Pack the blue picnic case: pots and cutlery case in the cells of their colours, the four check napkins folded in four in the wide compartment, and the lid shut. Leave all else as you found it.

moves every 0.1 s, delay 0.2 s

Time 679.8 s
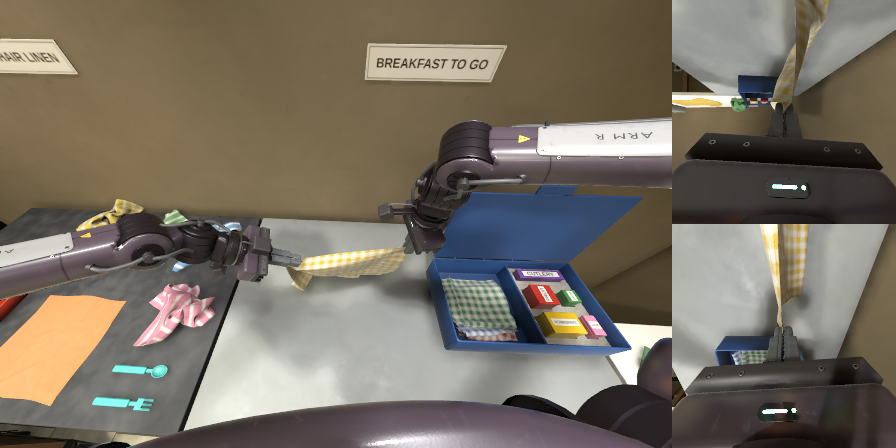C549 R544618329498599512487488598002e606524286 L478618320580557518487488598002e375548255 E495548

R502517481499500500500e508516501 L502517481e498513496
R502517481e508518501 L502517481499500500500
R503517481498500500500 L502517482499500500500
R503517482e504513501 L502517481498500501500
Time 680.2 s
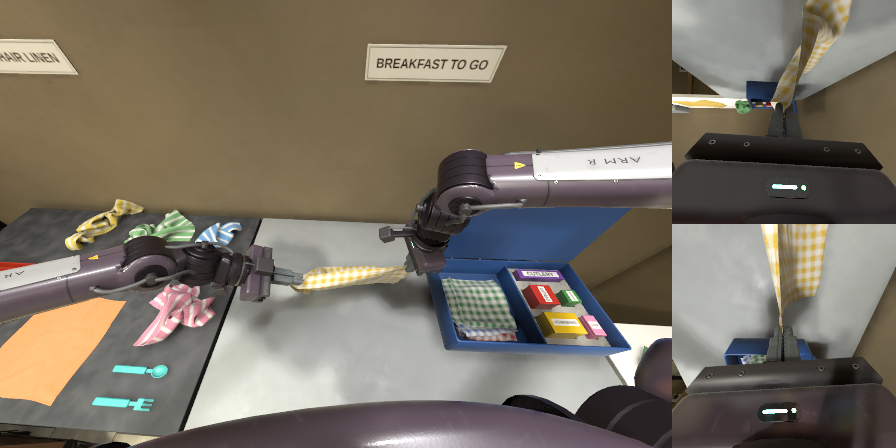C549 R545626321499600510487490599002e609529286 L479626312580557516487490599002e374552253 E495548

R502517481499500500500e505517501 L502517481e499511497
R502516481499500500500e503514501 L502517481499500502500
R502516481499500500500e502512501 L502517481498500502500
R502517481499500500500e502514501 L502516482498500502500
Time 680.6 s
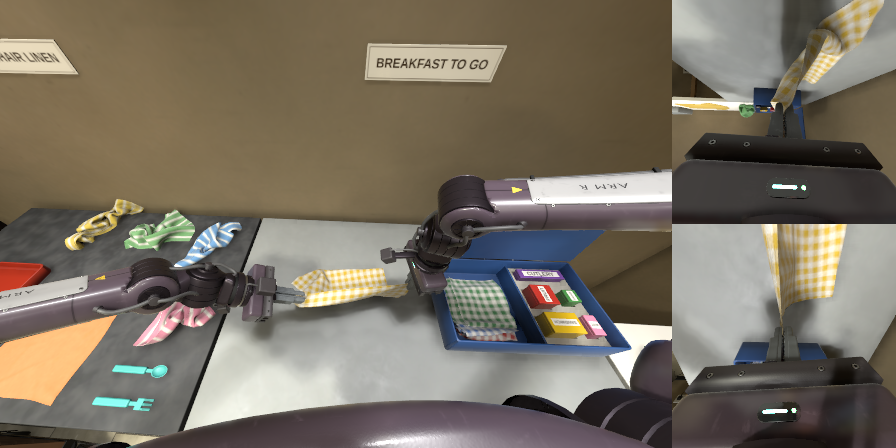C549 R546634313499600507487493599002e611535286 L480634305580558515487492599002e373556251 E495548

R503517482499500500500e503517500 L502516482498500502500
R503516482498500500500e503515500 L502517481499500503500e501509501
R502516481 L503517481499500503500e500513497
R502516481499500500500e502513500 L502516481498500502500e501510500
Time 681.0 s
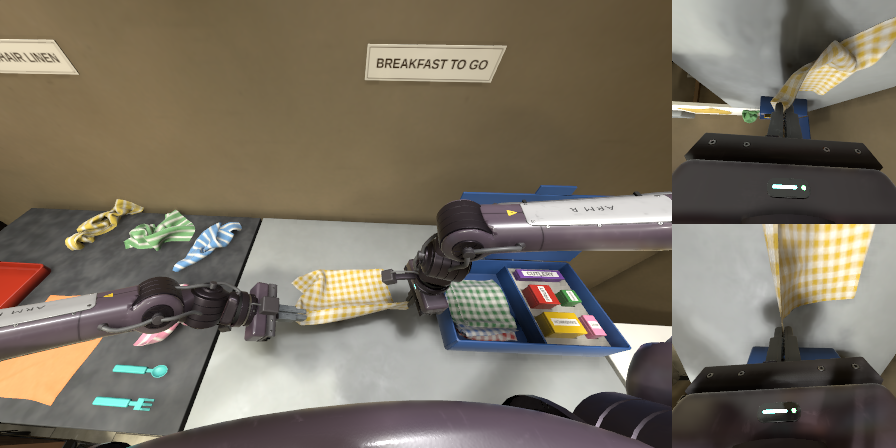C549 R547642305499600506487494599002e613542286 L481642297578561513487495599002e373559251 E495548

R502516482499500500500e502517499 L502516482498500502500
R502516483499500500500e502514499 L502516483499500503500
R502515484499500500500e503515498 L502515483499500503500
R502514484e504516497 L502514484499500503500
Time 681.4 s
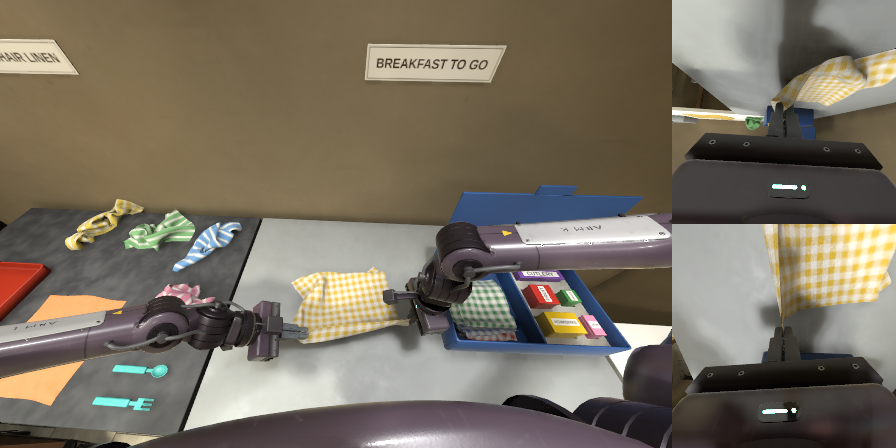C549 R548649298499600503487497599002e614548285 L482649289576564512487497599002e374563251 E495548

R502514483499499500500e503512498 L502514485499500504500
R502514483e501511499 L502515484498500504500e502512499
R501514484499500500500e501513498 L501515484498500503500e502512498
R501514484e503515495 L501514484499500503500
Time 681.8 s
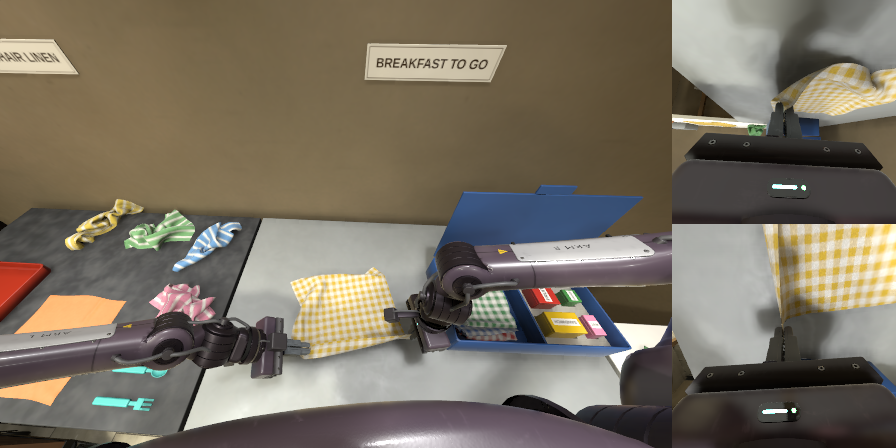C549 R549656291499600502487498599002e616554284 L483656282572568511487498599002e375565253 E495548

R502514484499500500500 L502514484499500504500
R502515485 L502514484499500504500
R502514486 L502513485499500503500
R501507491 L501508491
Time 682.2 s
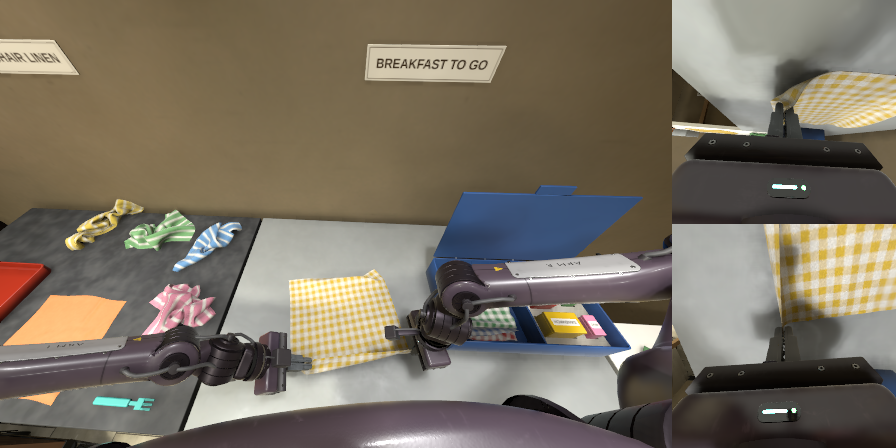C549 R550663284499600500487500599002e617560282 L484663275568572509487500599002e376570253 E495548

L500502496
R500500498
R500500499
hold
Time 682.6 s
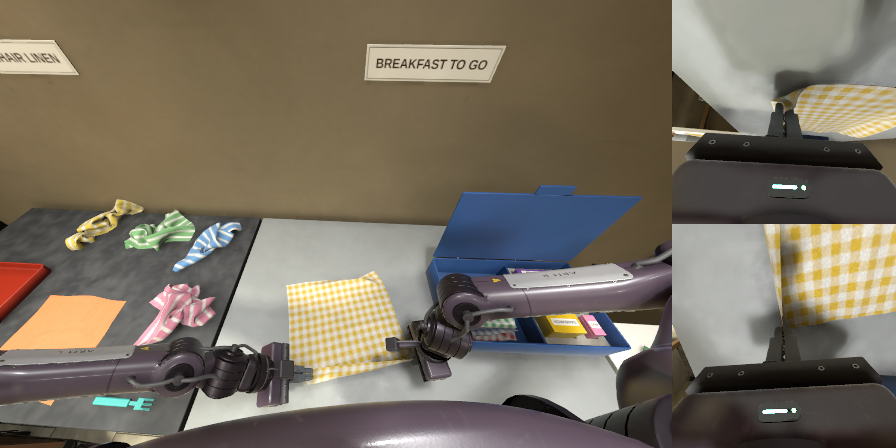C549 R550666280499600500487500599002e617562282 L484667271566574508487500599002e377573254 E495548

hold
R499499500
hold
hold
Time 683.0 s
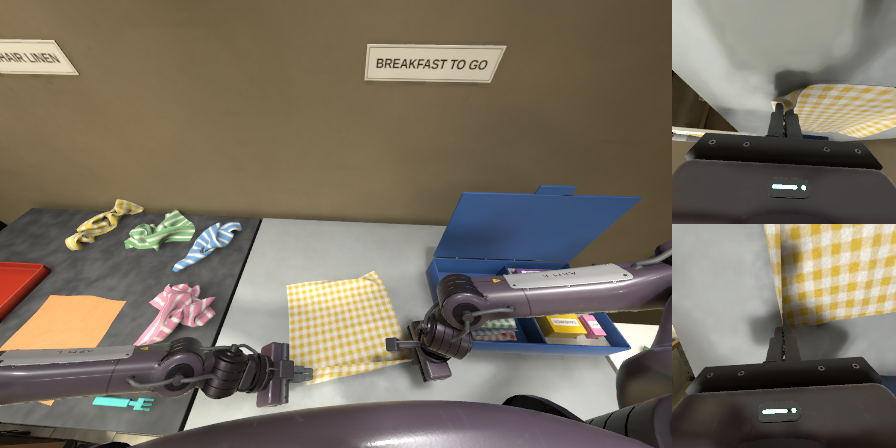C549 R550667280499600500487500599002e617562282 L484667271567574508487500599002e377573254 E495548

hold
E498505
E492517
E487526
E488523
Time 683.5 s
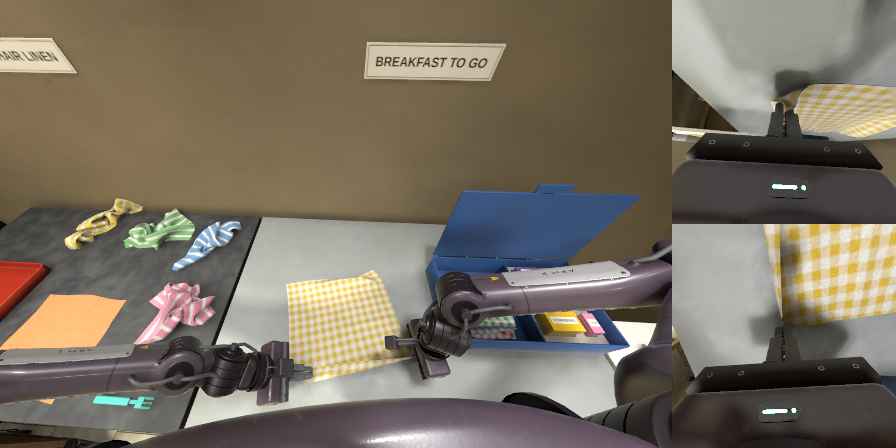C549 R550666281499600500486500599002e616562283 L484667271566574509487500599002e376572253 E495549

hold
hold
hold
hold
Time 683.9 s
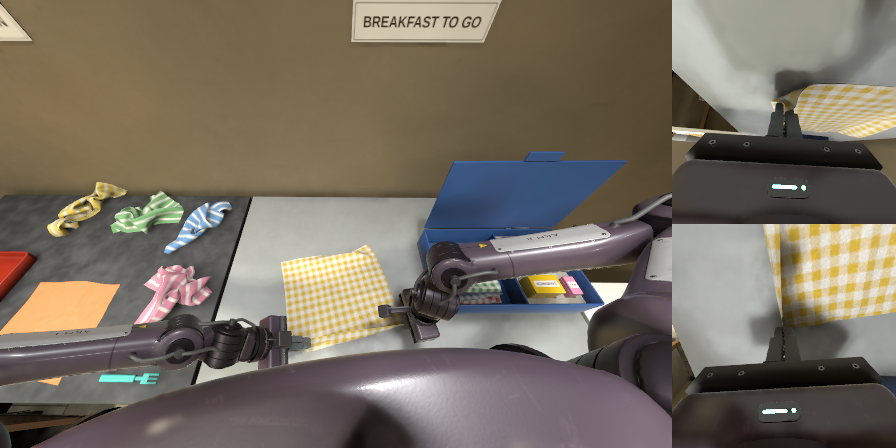C554 R547664284499600500482500598002e614560289 L482665272566574512482500598002e375571249 E492554

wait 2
R500500499500500500516 L500500499500500500540
L500500499500500500540
L500500499500500500540
L500499499500500500540
L500499499500500500540
L500500500500500500538
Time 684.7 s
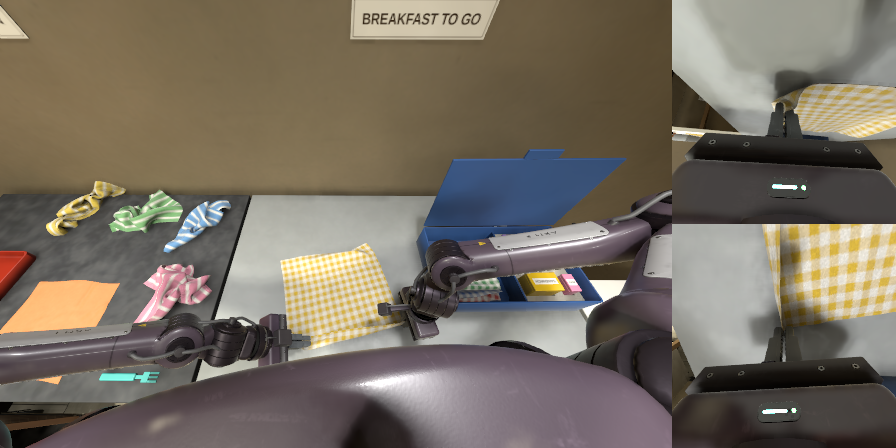C555 R547664284499600500482500598011e614560289 L482665272566574512482500598004e375571248 E492554

hold
L500499499
hold
hold
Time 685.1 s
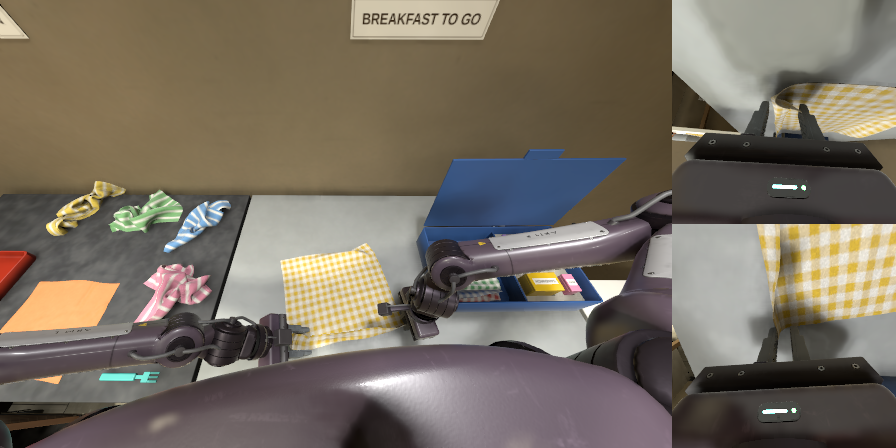C555 R547664284499600500482500598018e614560289 L482665272566574512482501598043e375571249 E492554

L500500499
hold
hold
hold
hold
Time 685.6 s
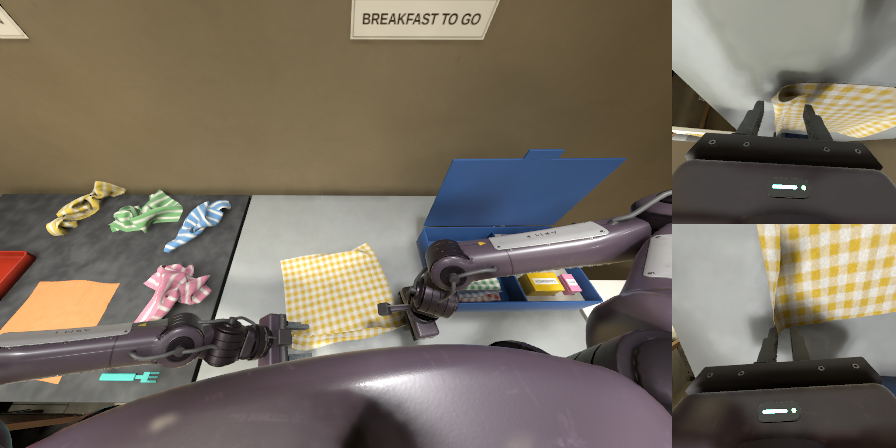C555 R547664284499600500482500598018e614560289 L482665272566574512482501598057e375570248 E492554

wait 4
Le499506491
Le498511483
Le499511484
Le500510486
Le500510485
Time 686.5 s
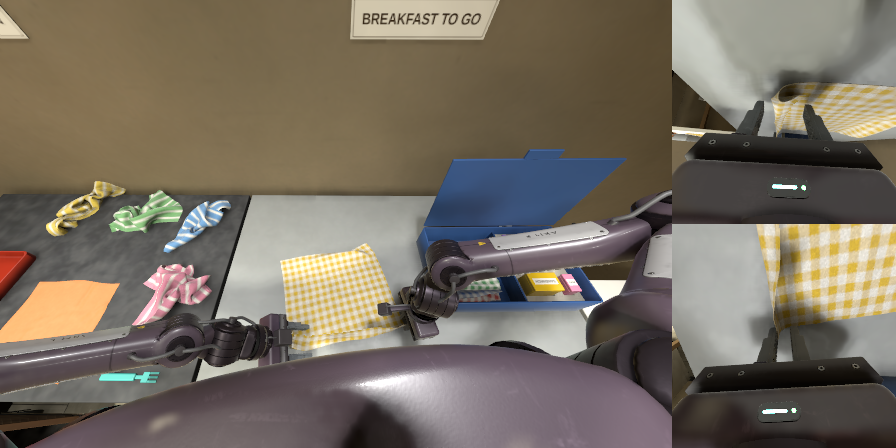C555 R547664284499600500482500598018e614560289 L482665272566574512482501598057e375573244 E492554

Le501510485
Le501510486
Le502510487
Le503510487
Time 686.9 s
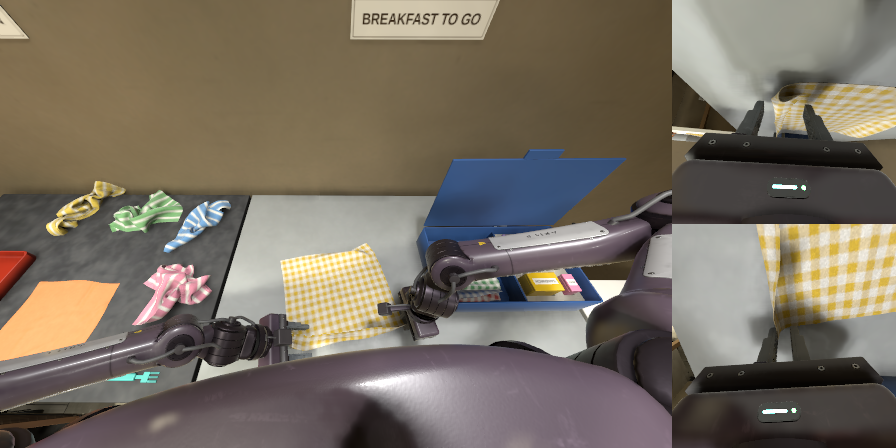C555 R547664284499600500482500598018e614560289 L482665272566574512482501598057e375577238 E492554

Le503510487
Le503510487
Le504510487
Le505510487
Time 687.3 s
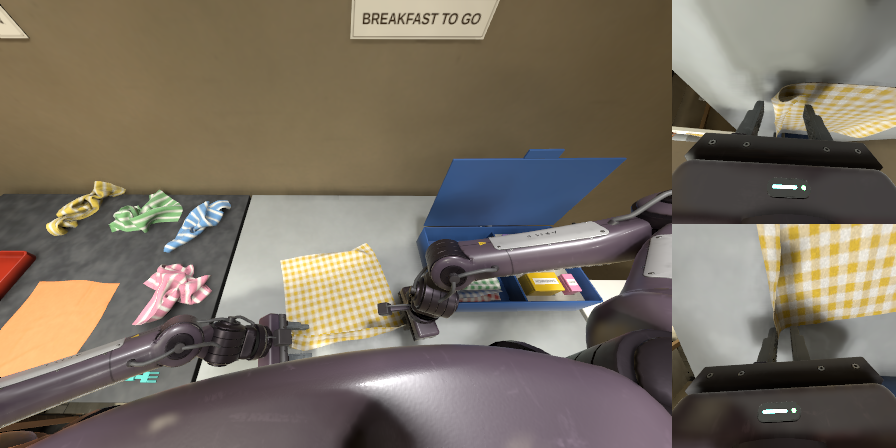C555 R547664284499600500482500598018e614560289 L482664272566574512482501598057e376581231 E492554

Le505511486
Le506512485
Le507512485
Le508512485
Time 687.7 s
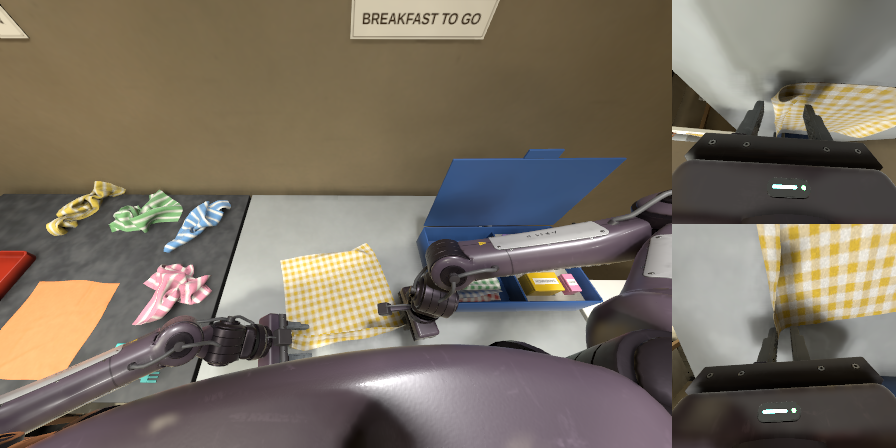C555 R547664284499600500482500598018e614560289 L482665272566574512482501598057e377585225 E492554

Le510513484
Le512514483
Le513515482
R500500499 L502500497e511512487
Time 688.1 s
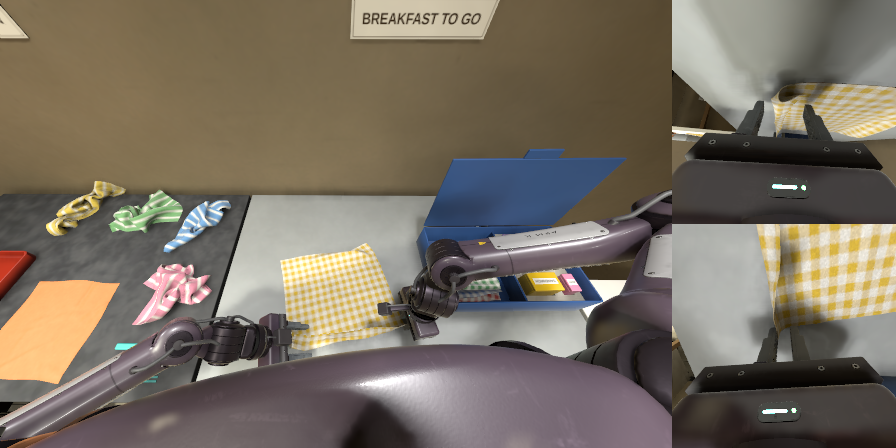C555 R547664284499600500482500598018e614560289 L482665272566574512482501598057e381591218 E492554

R500501498500500499500 L505500495501500501500e505505495
R500502496 L508500495e502503501
R499502496 L509500497e504505502
R498501496 L509500498
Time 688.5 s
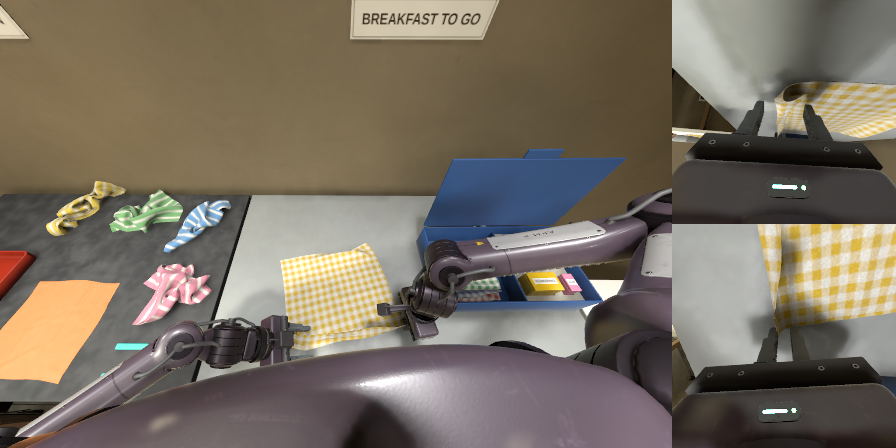C555 R547665284500600500482500598018e613560290 L484665271565575512482500598057e385595212 E492554

R498501495 L509500497
R498501494 L507500495
R499500493 L505499492
R500499493e502505496 L503499489
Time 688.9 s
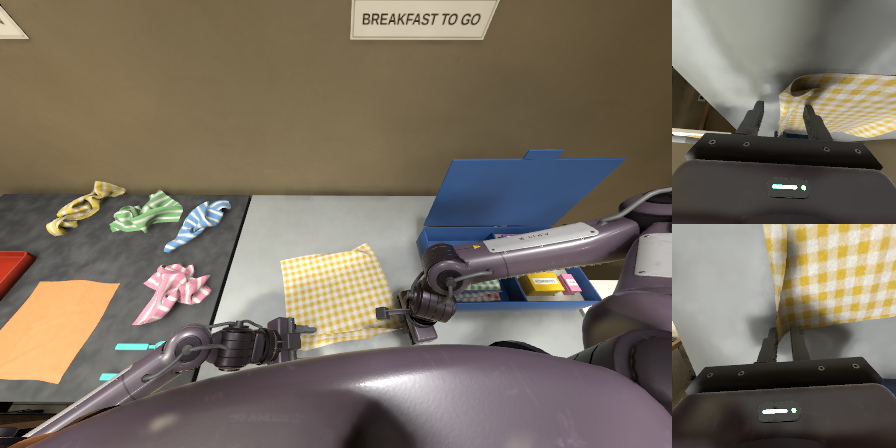C555 R546666282500600500482500598018e612561291 L488665270565575512482500598057e387598212 E492554

R501499493e503507493 L502499487
R502499492e503504494 L502499486
R501500493e502502497 L502499486
R501500493 L501500486
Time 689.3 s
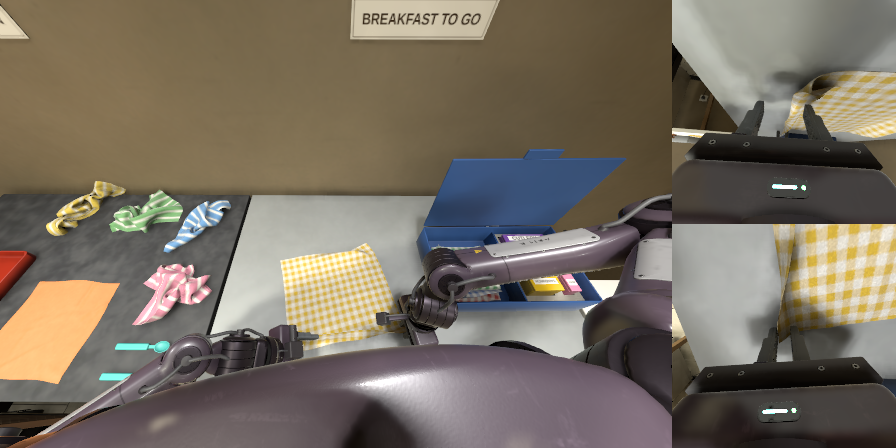C555 R546666279500600500482500598018e613563290 L489665265565575512482500598057e386597210 E492554

R501499493 L501500487
R502499493 L501499487
R502499492 L501498487
R501498492 L501498486
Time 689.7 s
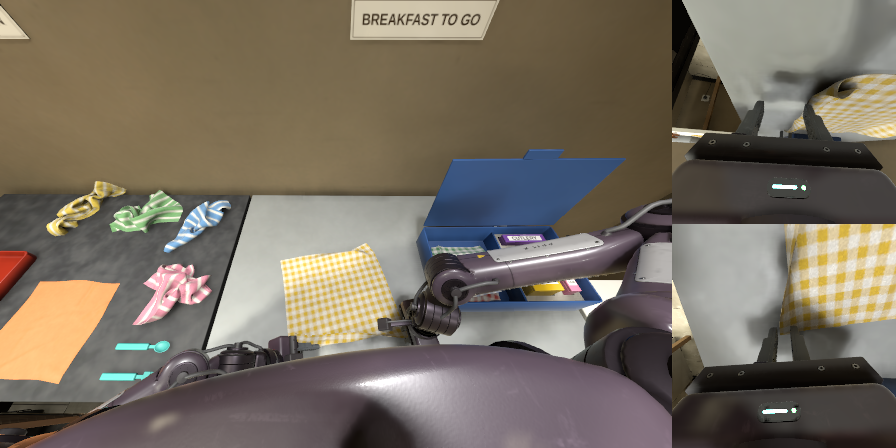C555 R547666276500600500482500598018e614564288 L490665260565575512482500598057e385594207 E492554

R501498493 L501498486
R502498494 L500498487
R502497494 L500498489
R501496496 L499496492
